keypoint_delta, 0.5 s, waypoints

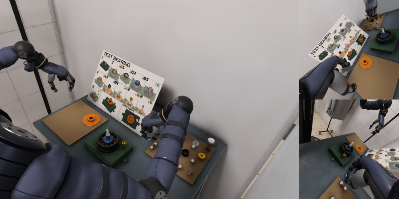R 39 625 545, 1 100 0, -93 1 36, 2, tips 15 35 125, 16 60 125, 7 44 69, -10 41 62, -21 40 55. L -370 555 760, 0 100 0, -94 0 -34, 47, tips 15 -16 125, 24 -78 126, 7 -78 125, -10 -40 66, -21 -39 59. Base. Camera 1568, 4 62 79, 100 -6 0

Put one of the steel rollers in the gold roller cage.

R338469550495501505501501494t500506498i501495498m500500500r500500500l500500500 L500500500496499498505499501t500500500i500501500m500500500r500500500l500500500 B500500500
